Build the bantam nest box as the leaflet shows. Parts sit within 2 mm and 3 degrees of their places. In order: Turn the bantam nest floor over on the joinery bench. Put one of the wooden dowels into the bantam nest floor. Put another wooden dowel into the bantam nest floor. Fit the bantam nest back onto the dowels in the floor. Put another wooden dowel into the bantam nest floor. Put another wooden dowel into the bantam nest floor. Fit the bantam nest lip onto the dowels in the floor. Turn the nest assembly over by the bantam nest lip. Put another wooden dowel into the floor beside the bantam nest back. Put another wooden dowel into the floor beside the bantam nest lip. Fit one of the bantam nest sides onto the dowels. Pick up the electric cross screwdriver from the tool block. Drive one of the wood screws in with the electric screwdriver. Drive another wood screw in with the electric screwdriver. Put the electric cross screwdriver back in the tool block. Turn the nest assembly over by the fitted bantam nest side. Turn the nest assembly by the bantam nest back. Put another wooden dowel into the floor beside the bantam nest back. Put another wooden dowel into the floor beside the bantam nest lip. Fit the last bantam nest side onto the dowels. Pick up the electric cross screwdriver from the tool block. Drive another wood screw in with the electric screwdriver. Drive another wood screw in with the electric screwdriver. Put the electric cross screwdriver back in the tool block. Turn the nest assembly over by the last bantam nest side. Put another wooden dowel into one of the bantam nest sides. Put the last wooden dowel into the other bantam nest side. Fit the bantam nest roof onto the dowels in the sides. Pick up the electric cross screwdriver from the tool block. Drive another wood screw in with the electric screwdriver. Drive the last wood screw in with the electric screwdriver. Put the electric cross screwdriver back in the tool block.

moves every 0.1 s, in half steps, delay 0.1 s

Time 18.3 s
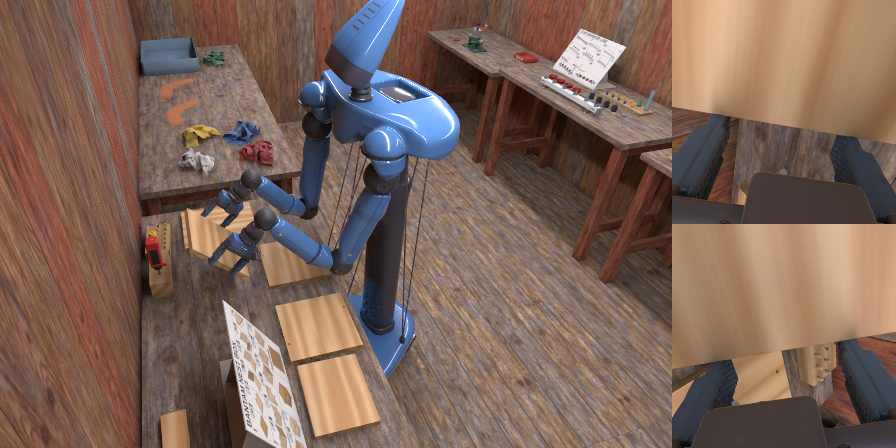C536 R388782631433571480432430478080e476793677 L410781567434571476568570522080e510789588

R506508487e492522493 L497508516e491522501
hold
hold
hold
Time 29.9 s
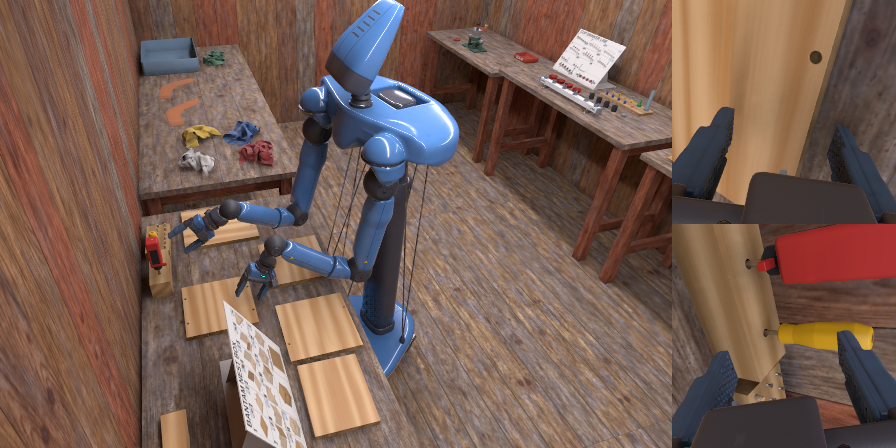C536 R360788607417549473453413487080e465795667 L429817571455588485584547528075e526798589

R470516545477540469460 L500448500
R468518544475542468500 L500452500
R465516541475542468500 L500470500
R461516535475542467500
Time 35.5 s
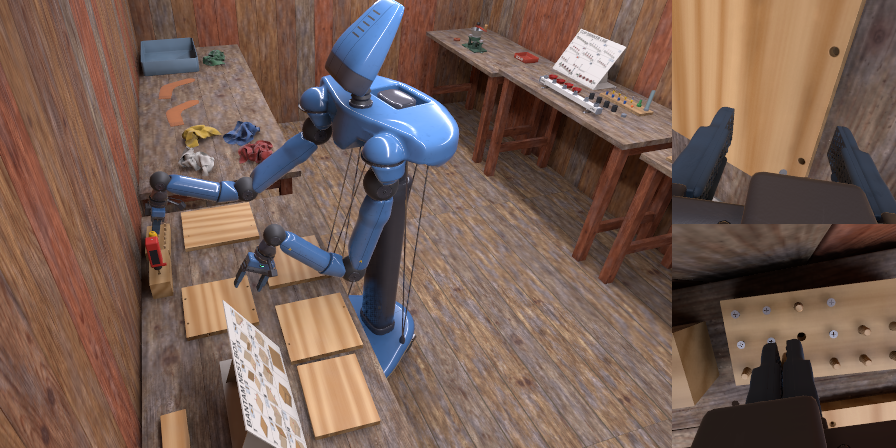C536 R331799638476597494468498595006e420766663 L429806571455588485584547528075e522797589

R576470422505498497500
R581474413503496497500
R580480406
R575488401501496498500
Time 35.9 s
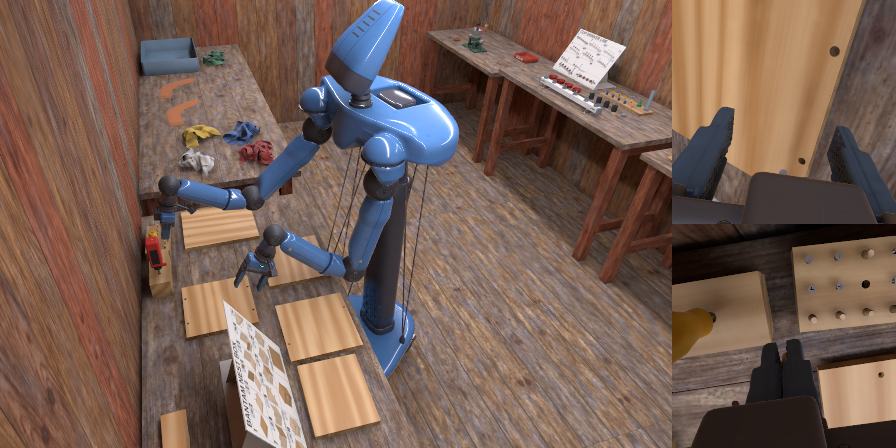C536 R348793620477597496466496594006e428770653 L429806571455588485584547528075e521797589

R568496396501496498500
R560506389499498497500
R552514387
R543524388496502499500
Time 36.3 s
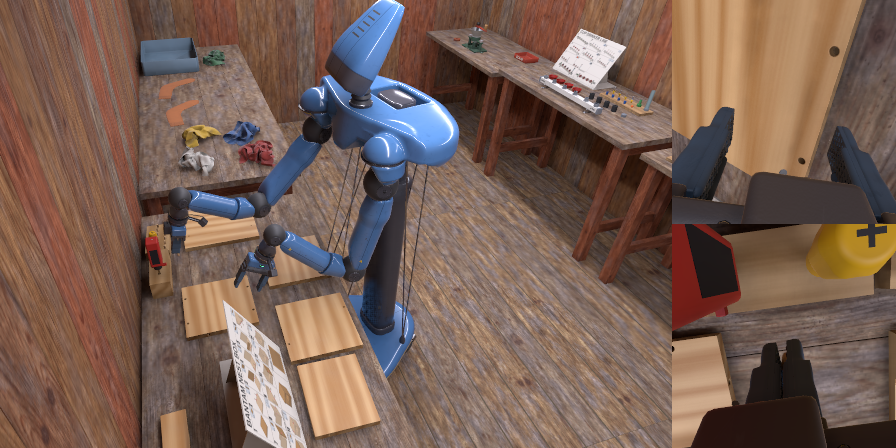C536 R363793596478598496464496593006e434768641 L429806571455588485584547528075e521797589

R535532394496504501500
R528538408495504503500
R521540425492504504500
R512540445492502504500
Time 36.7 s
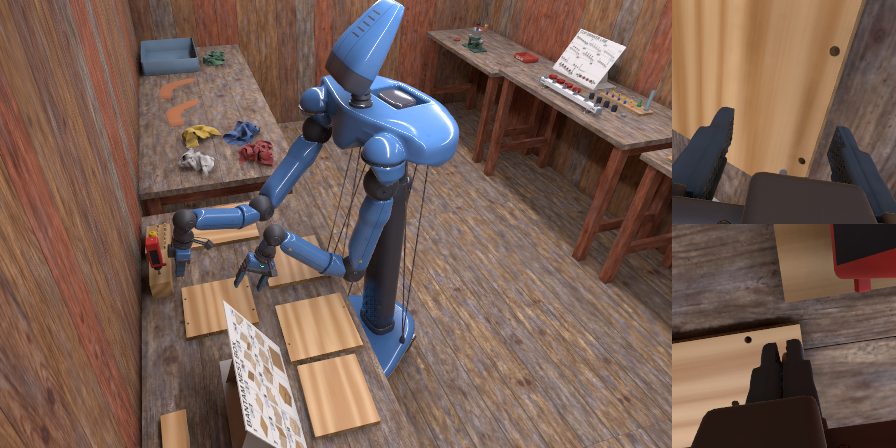C536 R370801574478597494467498594006e438764632 L429806571455588485584547528075e522797589

R505538466495502503500
R503538486
R501536496499500502500
R500522500
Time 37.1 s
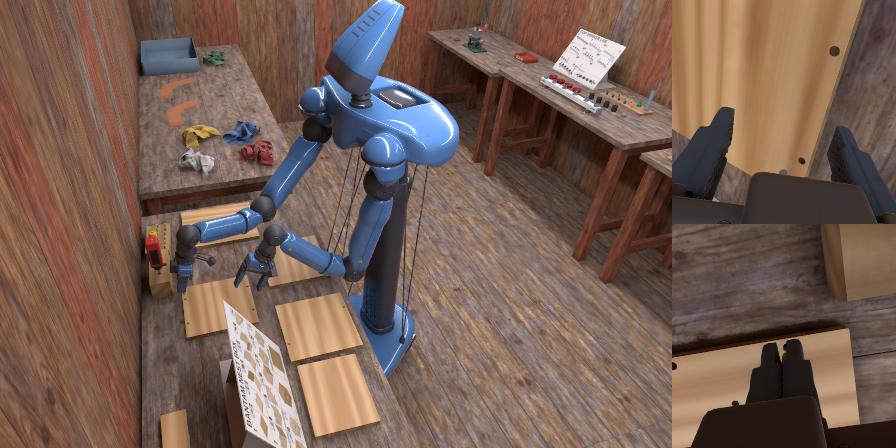C536 R372810568476597492469500595006e439764631 L429806571455588485584547528075e522797589

hold
hold
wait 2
R499502502
R499506502
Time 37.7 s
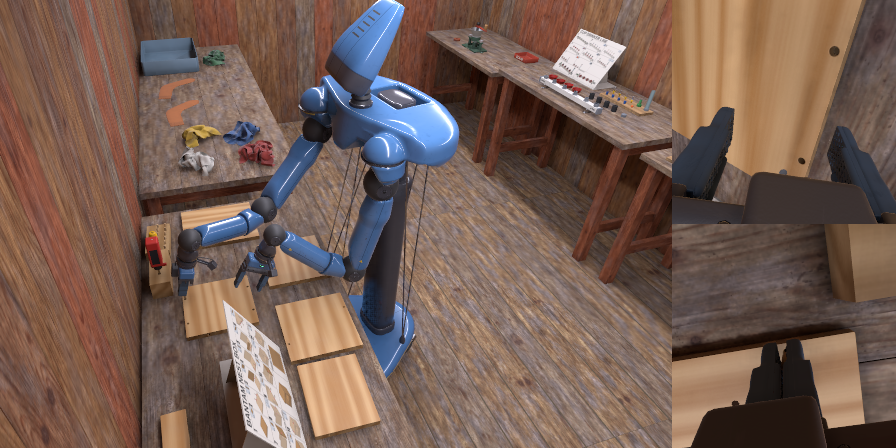C536 R372811567475597492468500595006e439765631 L429806571455588485584547528075e522797589

R500512500
R500514500
R500508500
hold
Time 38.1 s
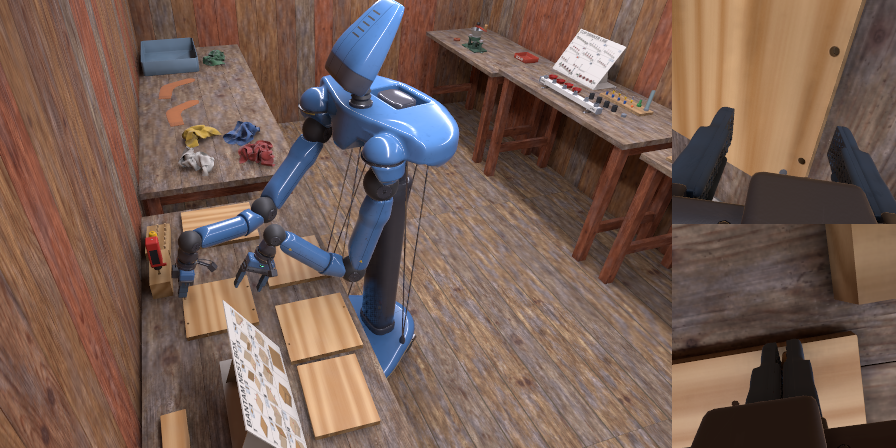C536 R371814568475597492468500595006e439765632 L429806571455588485584547528075e522797589

hold
R500512500
R500518500
R500510500
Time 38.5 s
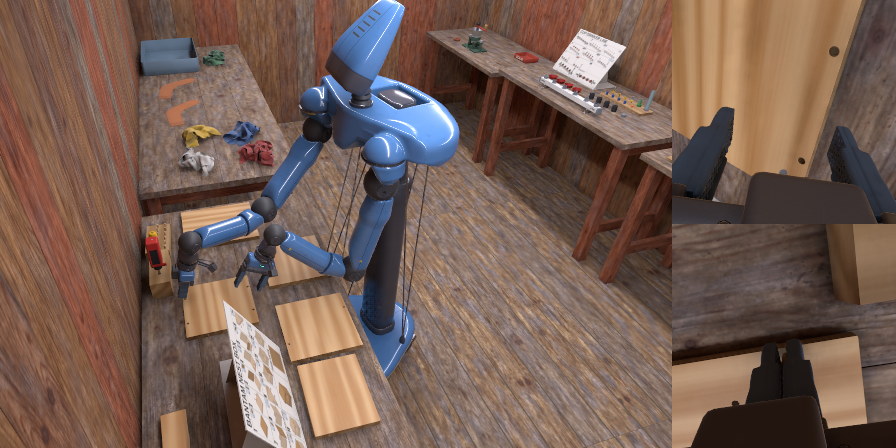C536 R371814568475596492468500595006e439765631 L429806571455588485584547528075e522797589

R500504500500500500510
R500502500501500498508
hold
hold
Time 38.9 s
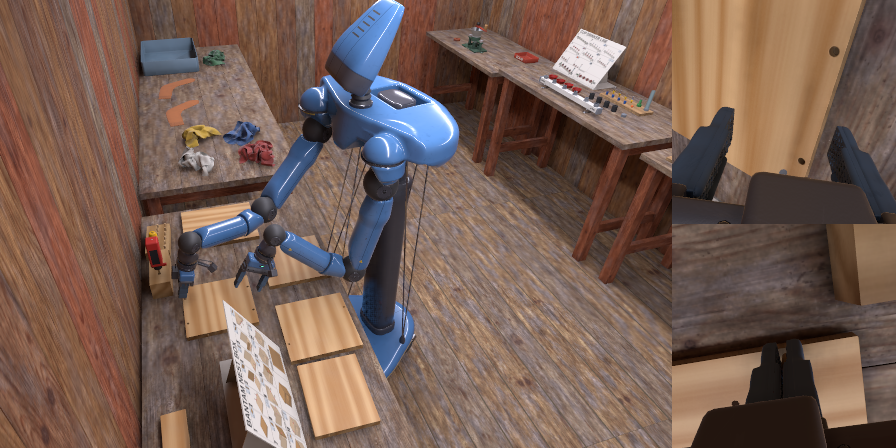C536 R371814568476597492468500595012e439765631 L429806571455588485584547528075e522797589

R502498501
R504486501
R506476502
R504480501
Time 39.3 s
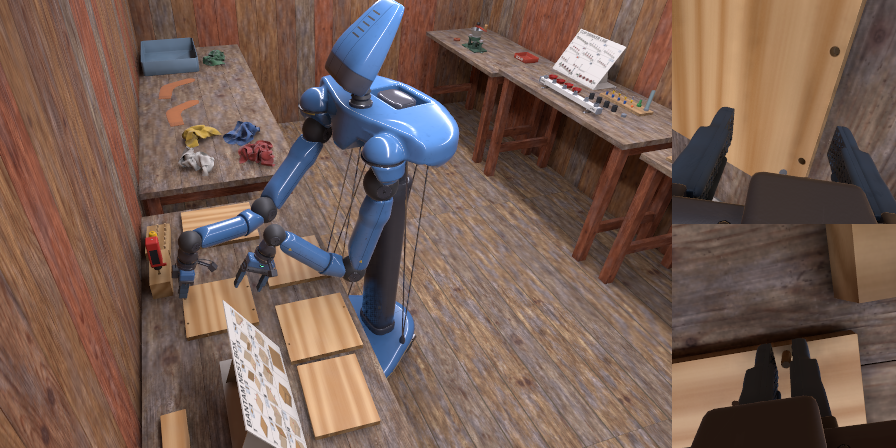C536 R372812568476597492468500595014e439765632 L429806571455588485584547528075e522797589

R502490501
hold
hold
R500500500500500500486
hold
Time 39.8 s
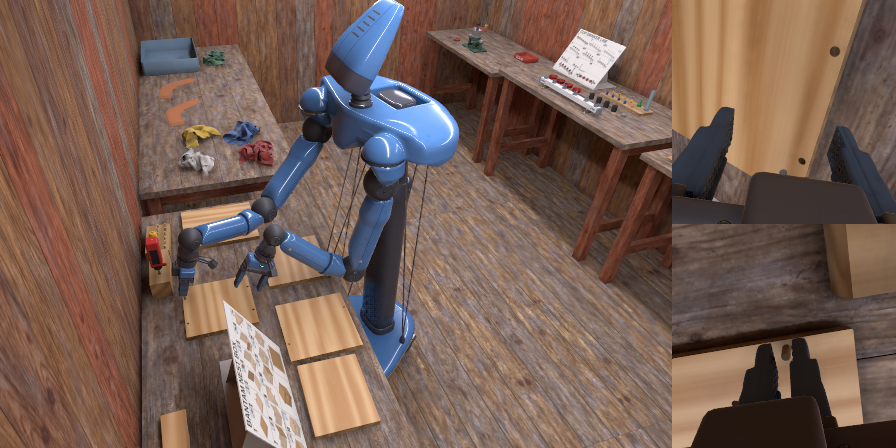C536 R372811568476597492468500595014e439765632 L429806571455588485584547528075e522797589

hold
hold
hold
hold
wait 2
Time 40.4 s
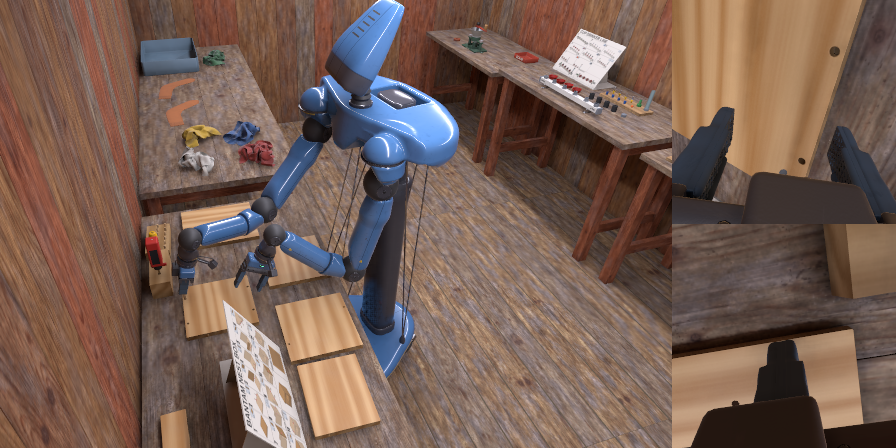C536 R372811568476597492468500595000e439765632 L429806571455588485584547528075e522797589

hold
R500508500
R502518501
R501522503
R499524502
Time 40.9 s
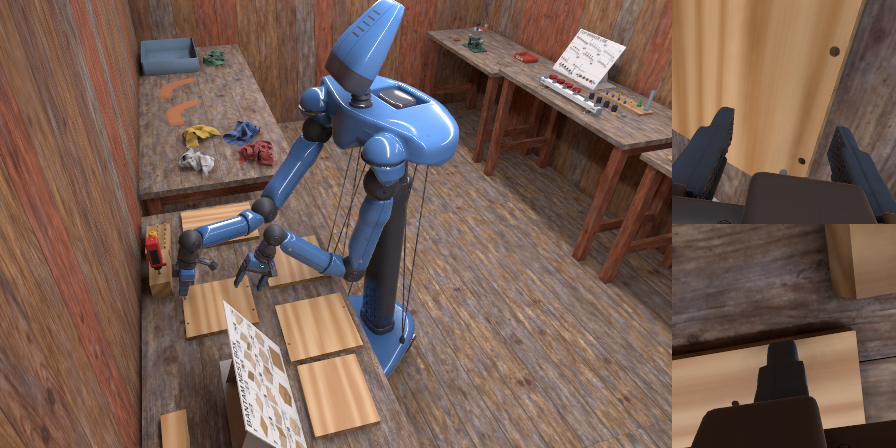C536 R372812568476597492468500595000e439765632 L429806571455588485584547528075e522797589

R499532502
R499536502
R501540503
R501540503
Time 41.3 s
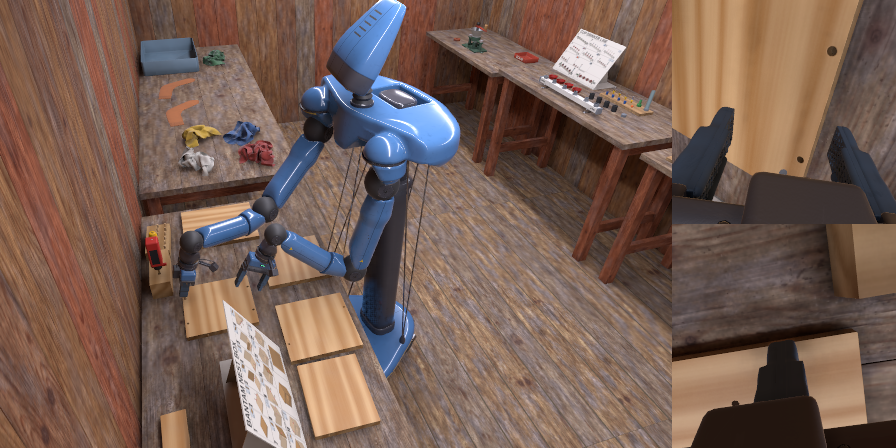C536 R372814568475596491468500595000e440765632 L429805571455588485583548528075e522797589

hold
R499542502
hold
hold
R499518502
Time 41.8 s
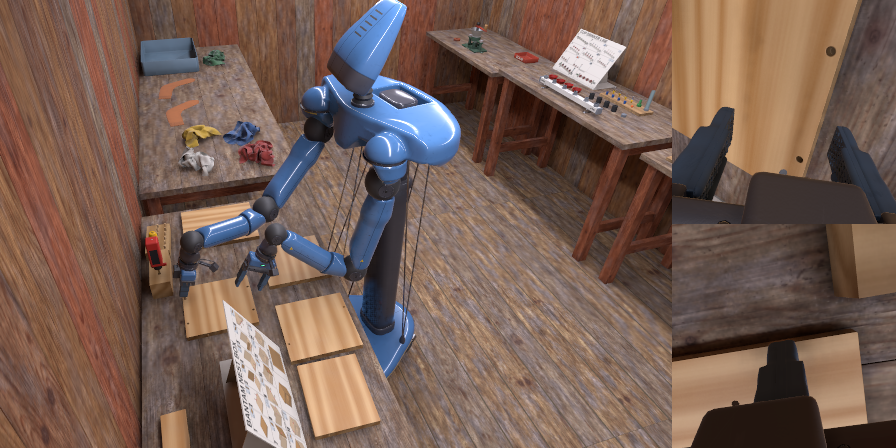C536 R372814568474596491468500595000e440765632 L429805571455588485583548528075e522797589

R499494502501500496520
R497474509
R493458521
R489462540498498499500
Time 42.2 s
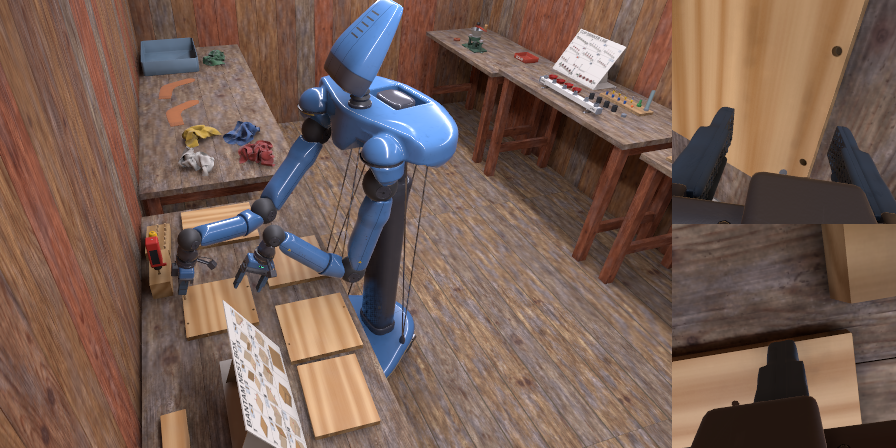C536 R371809570476597492468500595005e439766633 L428806571455588485584547528075e521797588

R480472561 L503498503
R469482580499500497500
R463488593
R460488603501500498500
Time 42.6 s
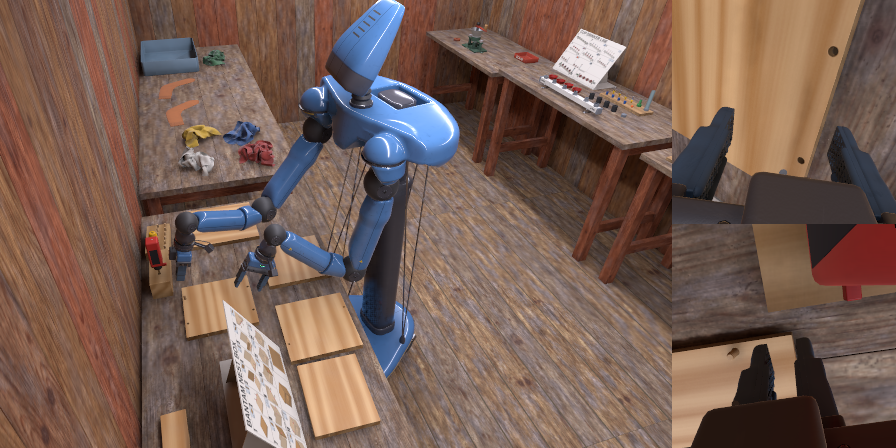C536 R365804587477597490467502595020e437771642 L429806571455588485584547528075e522797589

R458488608
R455488609
R453490609
R450492608
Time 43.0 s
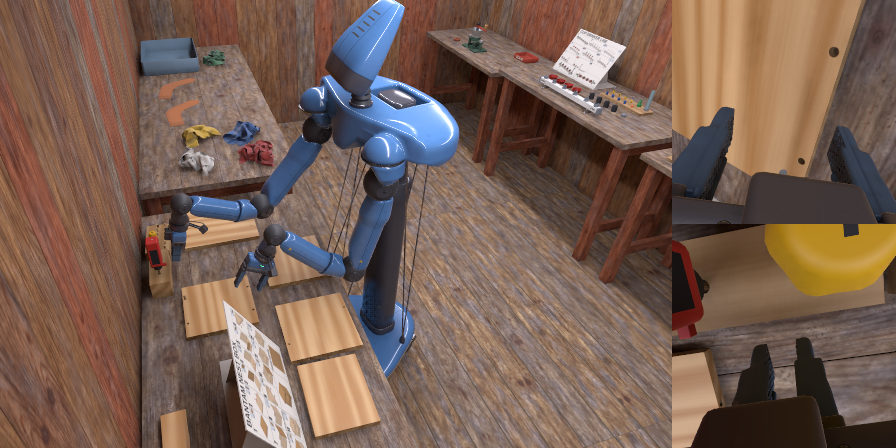C536 R356802608477597490467502594020e434774651 L429806571455588485584547528075e522797589

R446494604
R441496601501502503500
R440500598
R445504589
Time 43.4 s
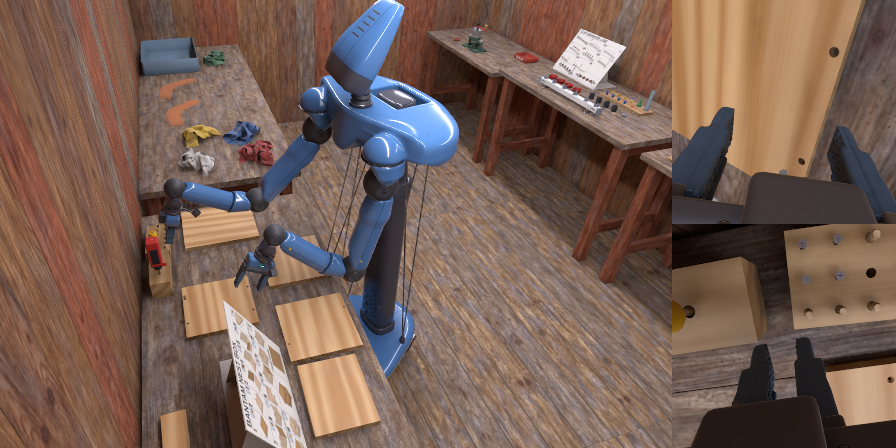C536 R344801631477597490468502595020e428774661 L429806571455588485584547528075e522797589

R452506581
R461510567501500503500
R467508554
R475506542502502501500
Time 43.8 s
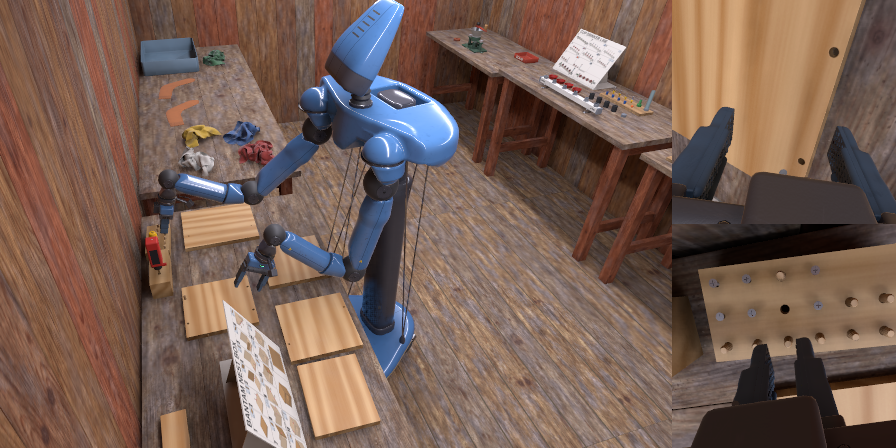C536 R333803649476597491468501595020e422770670 L429806571455588485584547528075e522797589

R484504530502502501500
R492502516
hold
hold
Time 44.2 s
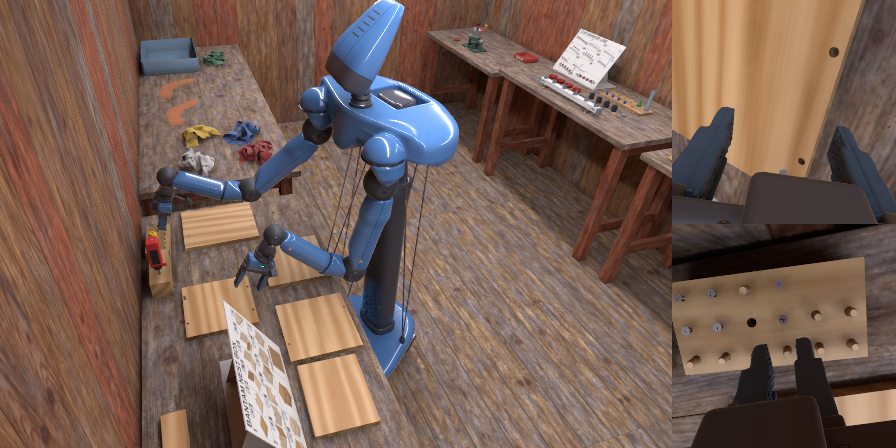C536 R331804654476597492469500595020e420769672 L429806571455588485584547528075e522797589

hold
R499516497
R498534499
R500536500
R502526501
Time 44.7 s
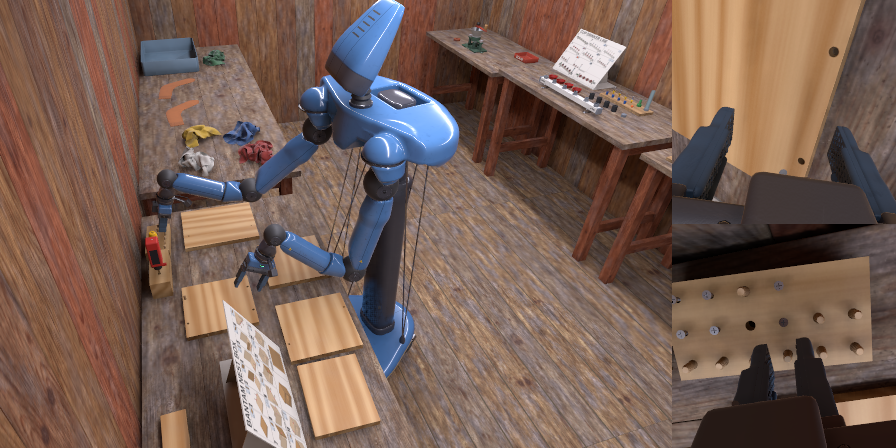C536 R330809653476597492469500595020e421770672 L429806571455588485584547528075e522797589

R502514501
hold
hold
R500500500500500500480
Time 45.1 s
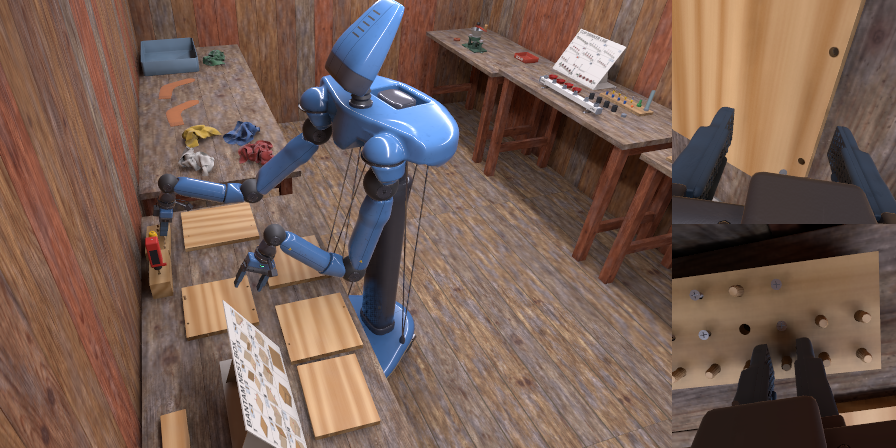C536 R330811653476597492469500595020e422771672 L429806571455588485584547528075e522797589

hold
hold
hold
hold
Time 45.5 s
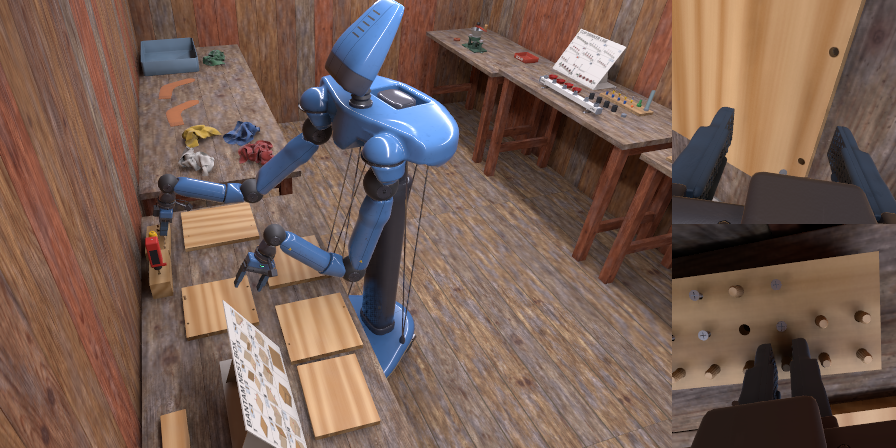C536 R330811653476597492469500595007e422771672 L429806571455588485584547528075e522797589

hold
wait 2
R500480500
R500462500
R500456500
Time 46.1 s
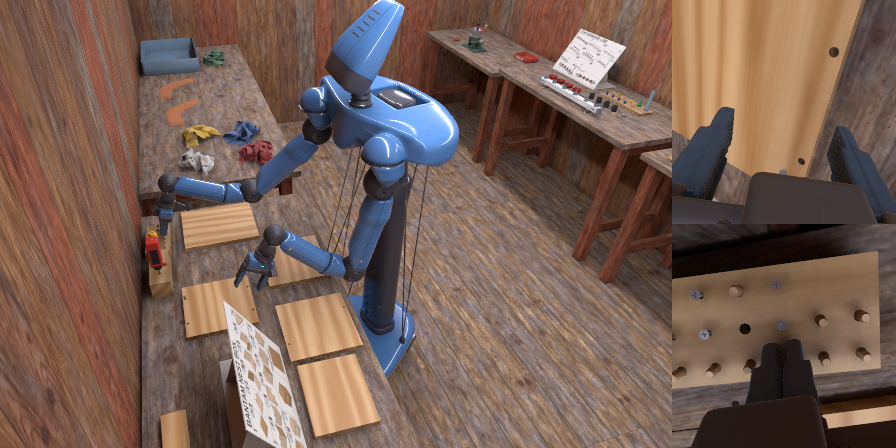C536 R330810653476597492469500595006e421770672 L429806571455588485584547528075e522797589

R500454500
R500446500
R500440500
R502444501
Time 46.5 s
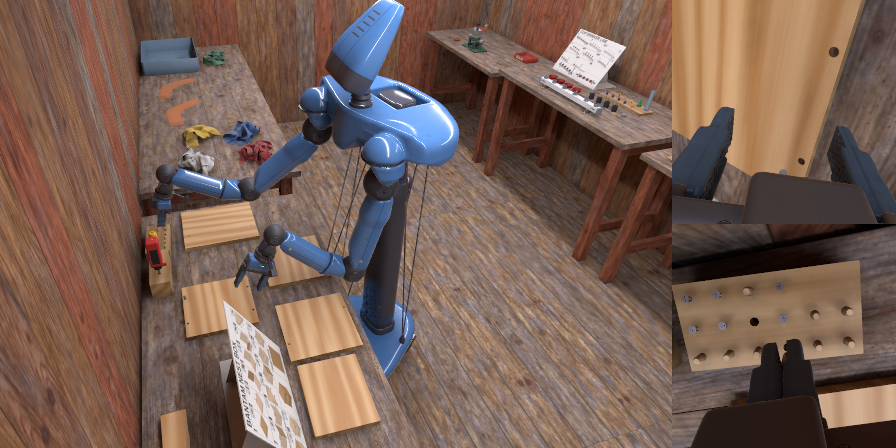C536 R330797653476597492469500595006e418767672 L429806571455588485584547528075e522797589

R502454501
R500476500
R500492500
hold
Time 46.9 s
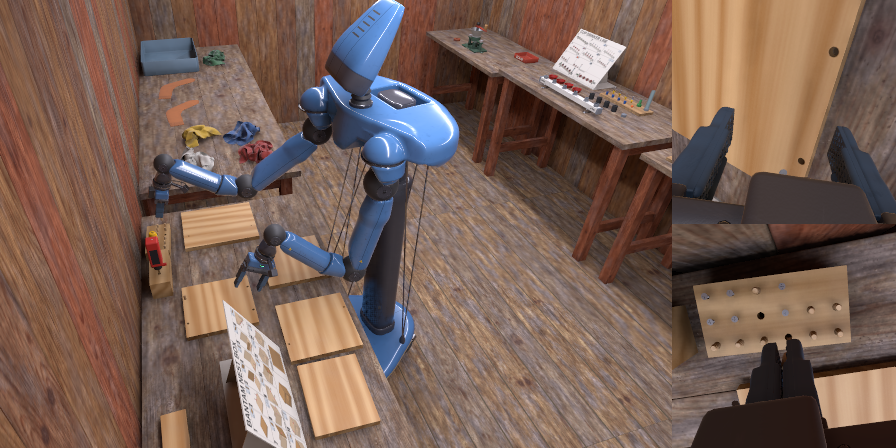C536 R330789653476597492469500595006e417765672 L429806571455588485584547528075e522797589

R500500500
hold
hold
B500504500
B502516500
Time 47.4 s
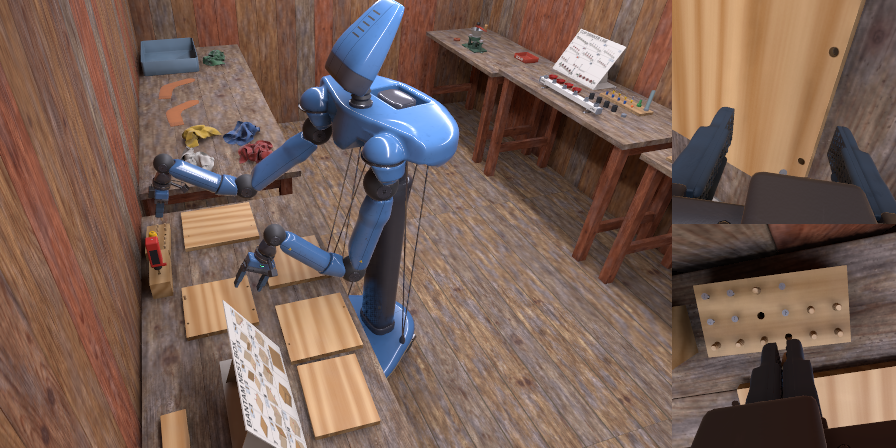C536 R330790653476597492469500595006e417765671 L429806571455588485584547528075e522797588

B506531500
B508544501
B509550501
B509548501
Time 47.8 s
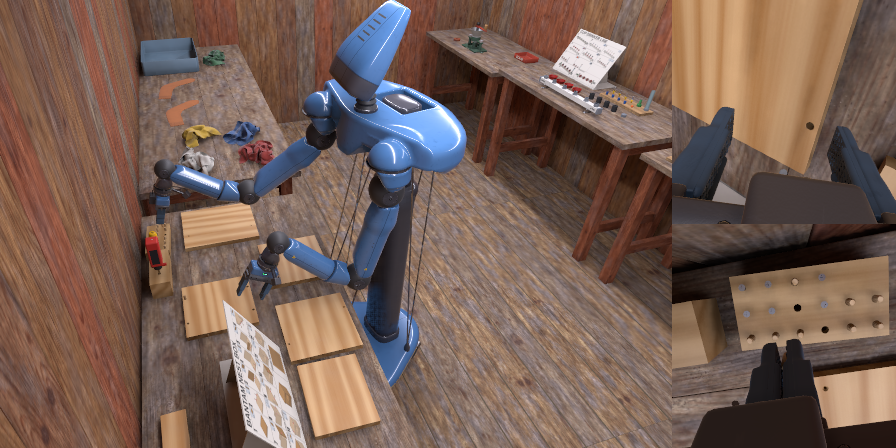C536 R335790639476597491468501595006e421765660 L434806557455588485584547528075e526797577

B507538500
B504523500
hold
hold
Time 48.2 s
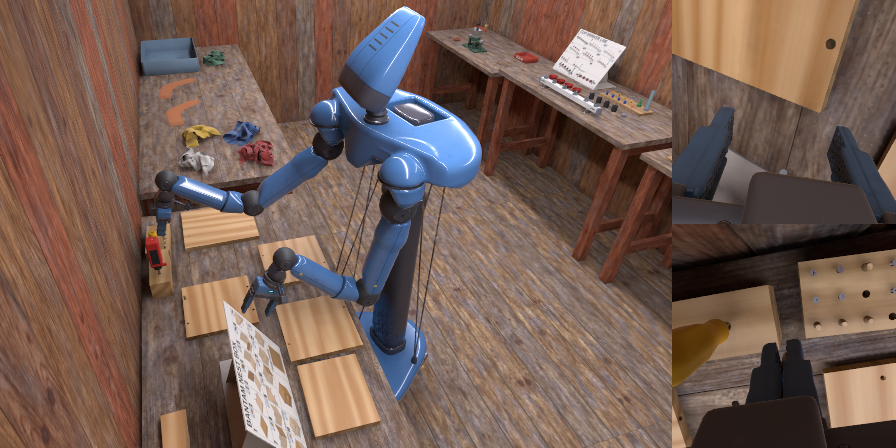C536 R341789623476597493468499595006e427765643 L440806541455588486583547528075e532797560

hold
hold
hold
hold
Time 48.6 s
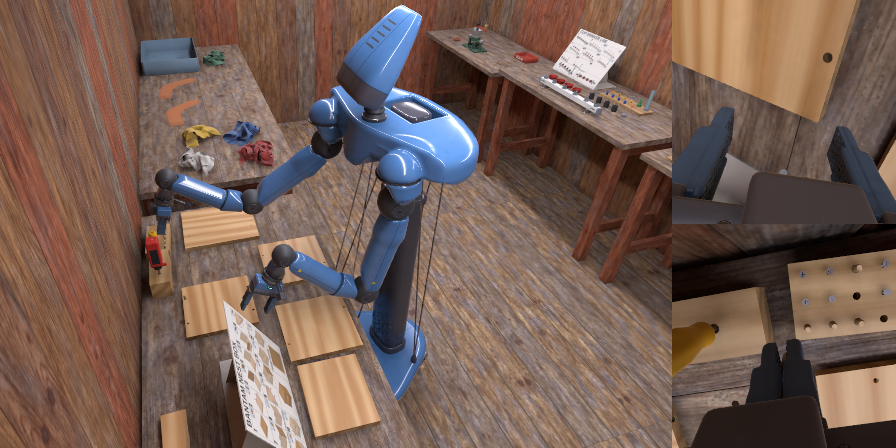C536 R340790626476597491468500595006e427765644 L439806544455588485584547528075e532797561

hold
hold
hold
hold
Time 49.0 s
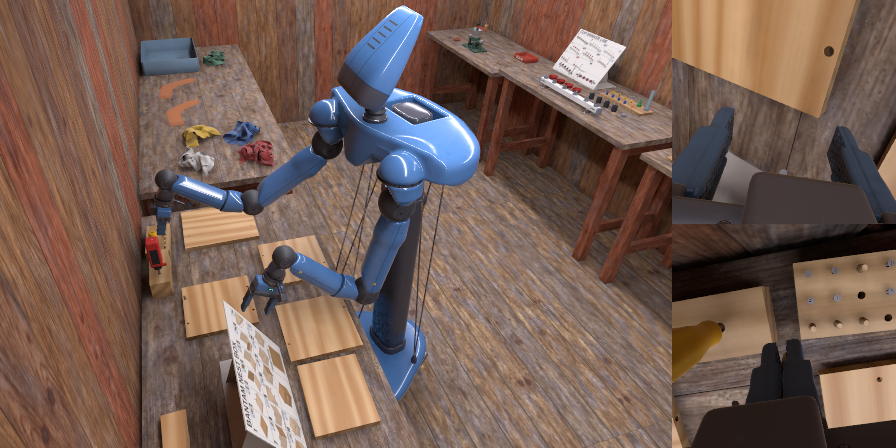C536 R340790625476597492468500595006e427765644 L439806543455588485584547528075e532797561

R522504484501500496500
R542508468502500494500
R554512453502498494500
R560514440503498492500
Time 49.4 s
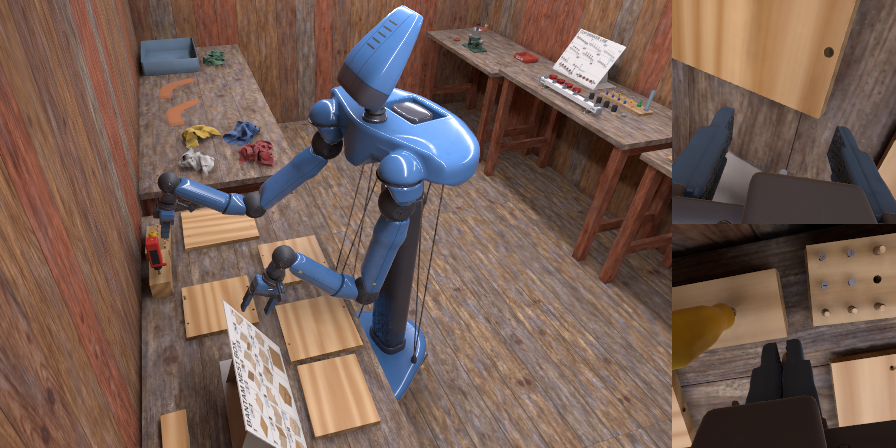C536 R348791619479597493468500595006e431769641 L439806543455588485584547528075e532797561

R562518422503500492500
R561518405
R554516394501498498500
R546514389
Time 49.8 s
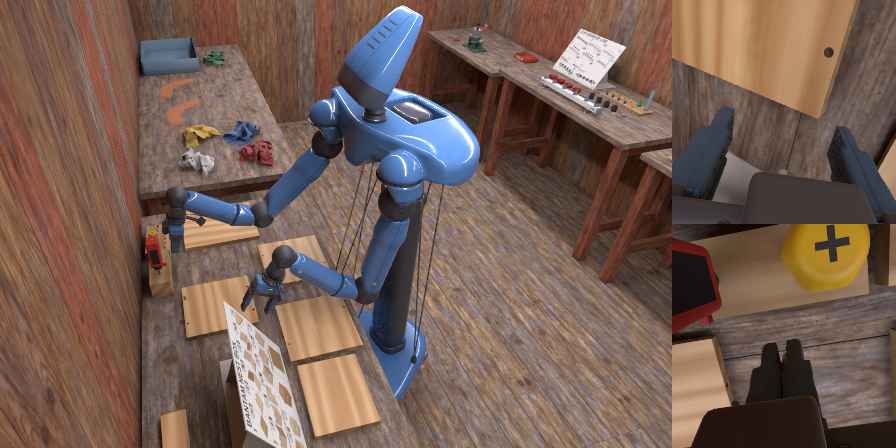C536 R360795602482598494468500595006e436772634 L439806543455588485584547528075e532797561

R541514385
R537514382
R535512383497500501500
R535512383497500503500
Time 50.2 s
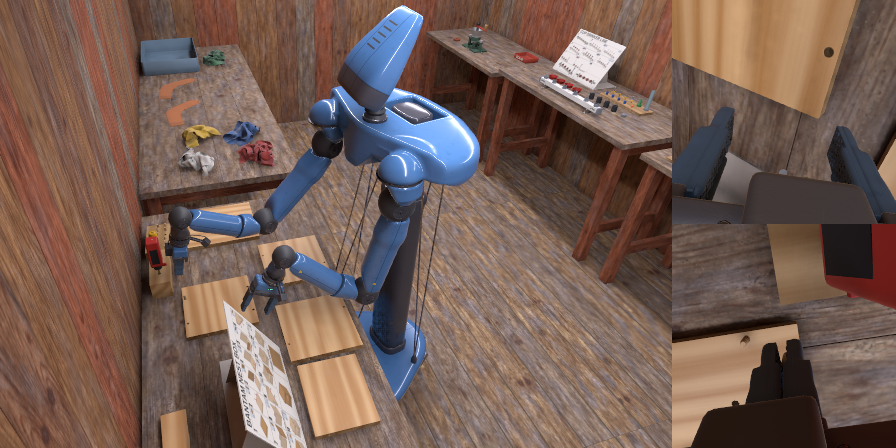C536 R369798576482598494467500594006e441771622 L439806543455588485584547528075e532797561

R536512386498502506500
R534512391497502508500
R532516403496500505500
R527518418496500505500
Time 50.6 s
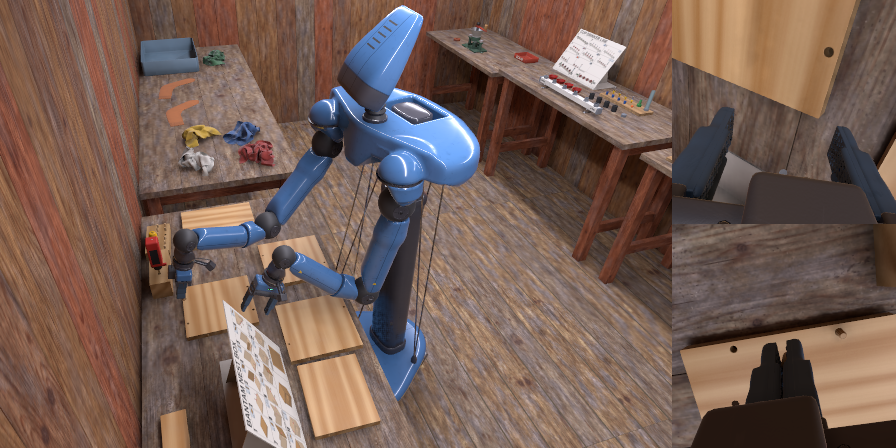C536 R377802549478597493468500595006e446765607 L439806543455588485584547528075e532797561

R519524443
R512530464499502504500
R506534483
R501532496
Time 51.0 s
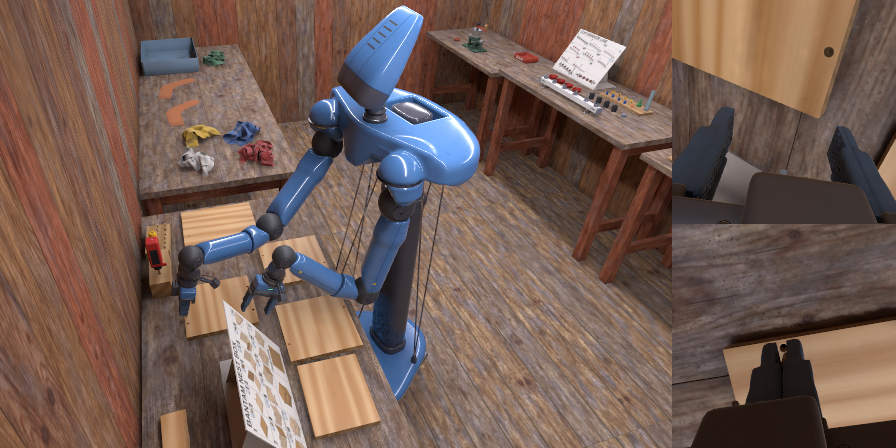C536 R381808539475597492469500595006e448763603 L439806543455588485584547528075e532797561

R500520500
hold
hold
hold
R502504501
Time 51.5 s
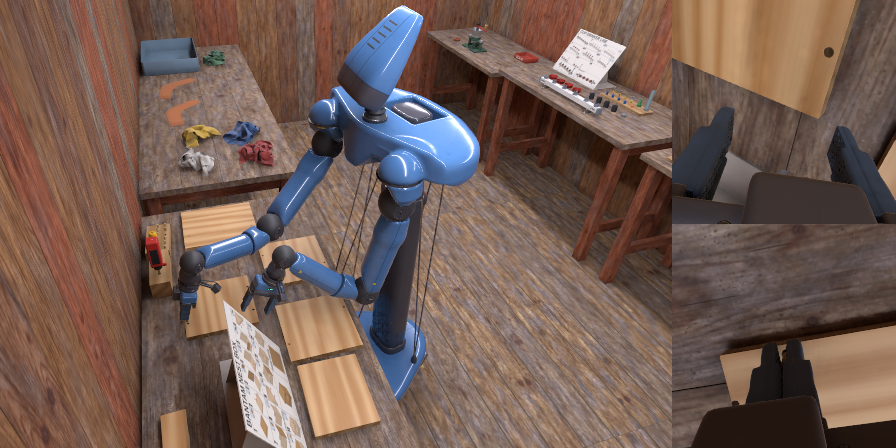C536 R381811539475597492469500595006e448763603 L439806543455588485584547528075e532797561

R503510499
R503514499
R503514499
R502510501
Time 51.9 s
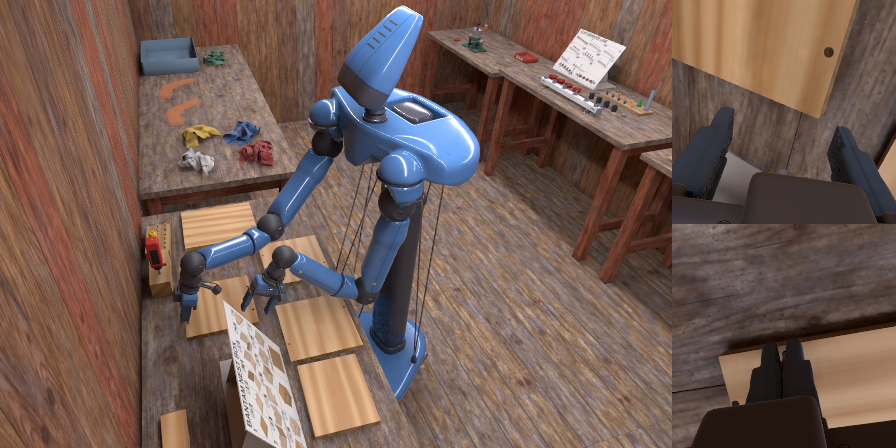C536 R381813539475597492469500595006e449764603 L439806543455588485584547528075e532797561

hold
hold
hold
R502510501
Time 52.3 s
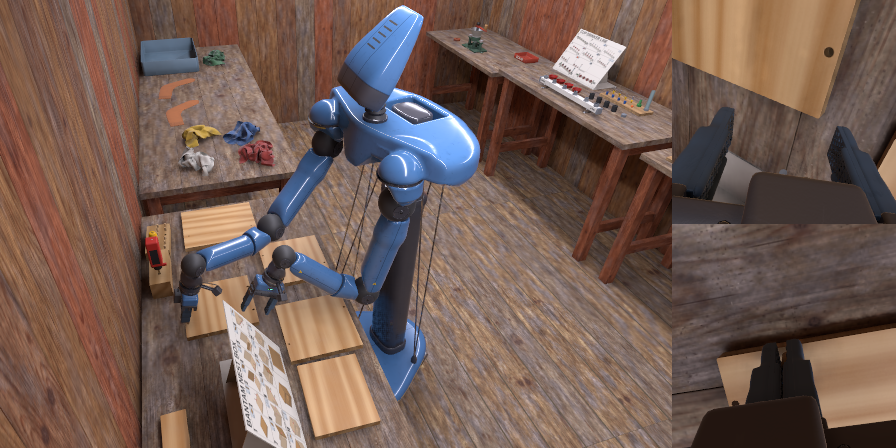C536 R381814539475597492469500595006e449764603 L439806543455588485584547528075e532797561

R502516501
R502510501
R502504501500500500510
R502502501503500499508
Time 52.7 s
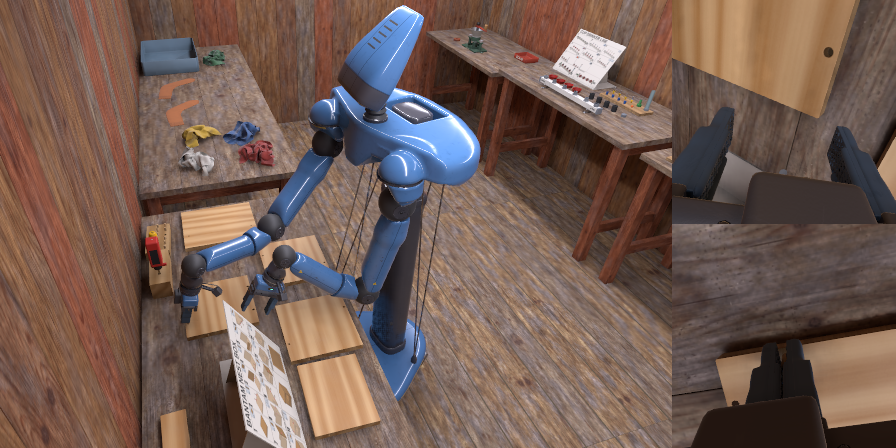C536 R381814539475596491469500595006e449764603 L439806543455588485584547528075e532797561

hold
R502502501500500500500
R500496500
R502484501
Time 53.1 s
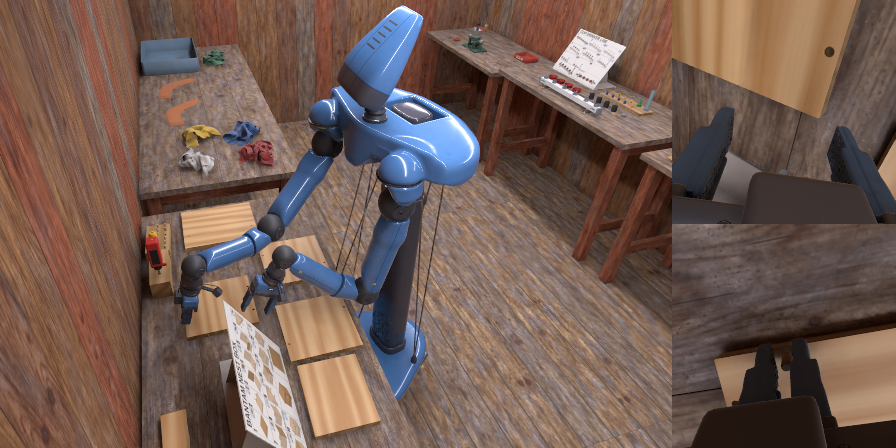C536 R381815539475597492469500595014e449764603 L439806543455588485584547528075e532797561

R504474501
R504480501
hold
R500498500
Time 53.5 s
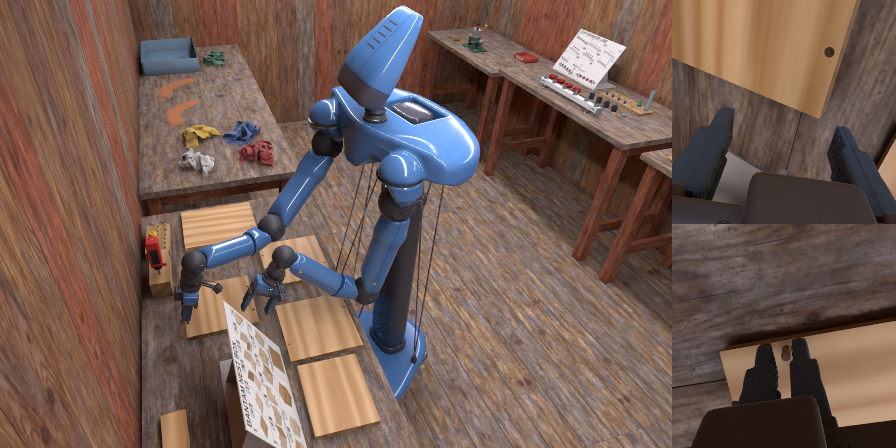C536 R382811539475597492469500595014e449764603 L439806543455588485584547528075e532797561

R500498500500500500486
hold
hold
hold
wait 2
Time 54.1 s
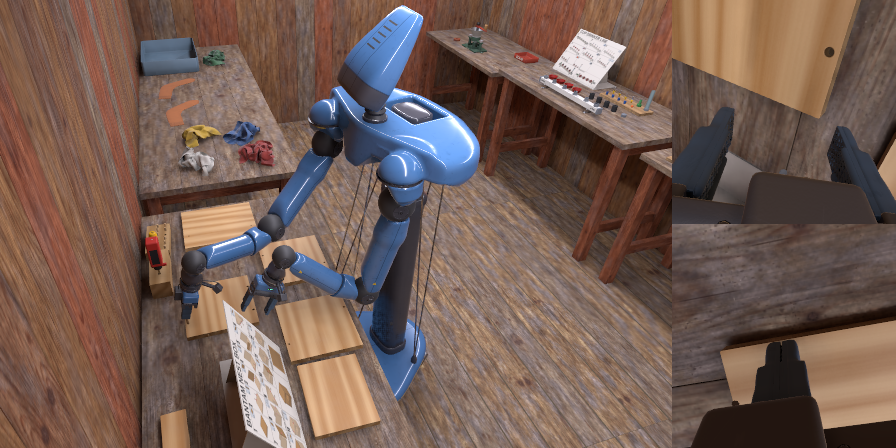C536 R382811539475597492469500595000e449764603 L439806543455588485584547528075e532797561

R500500500
R500508500
R500518500
R500522500
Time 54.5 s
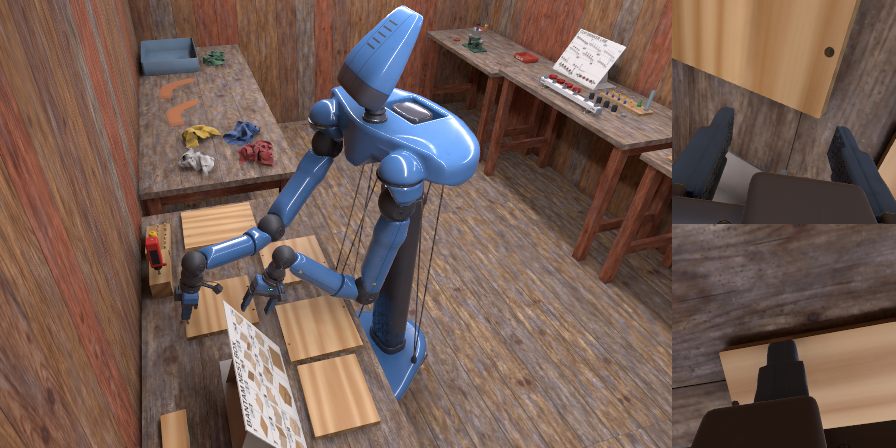C536 R382812539475597492469500595000e449764603 L439806543455588485584547528075e532797561

R500526500
R500534500
R499538502
R499540502
